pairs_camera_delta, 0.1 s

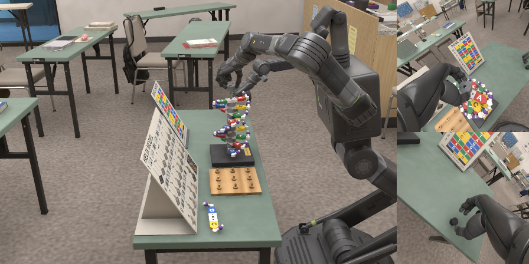R 213 -119 2111, 4 91 41, -98 11 -16, 38, tips 15 20 124, 24 73 125, 6 73 125, -10 40 66, -21 39 59. L 126 -181 1632, 14 75 65, 93 12 -34, 27, tips 15 -26 124, 24 -68 125, 6 -67 125, -10 -43 56, -22 -42 51. Base. Camera 821, -3 -91 -41

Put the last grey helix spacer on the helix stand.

R: position x=+0 y=+0 z=+0 grip=-1 thumb thumb_x=+0 thumb_y=+0 thumb_z=+0 index index_x=+0 index_y=+0 index_z=+0 middle middle_x=+0 middle_y=+0 middle_z=+0 ring ring_x=+0 ring_y=+0 ring_z=+0 little little_x=+1 little_y=+0 little_z=-1 | L: position x=+0 y=+5 z=+2 grip=-15 thumb thumb_x=+2 thumb_y=-20 thumb_z=-6 index index_x=-2 index_y=+11 index_z=-3 middle middle_x=+0 middle_y=+10 middle_z=-3 ring ring_x=-1 ring_y=+0 ring_z=+0 little little_x=+1 little_y=+1 little_z=+1 | base forward=+0 left=+0 turn_left=+0.0
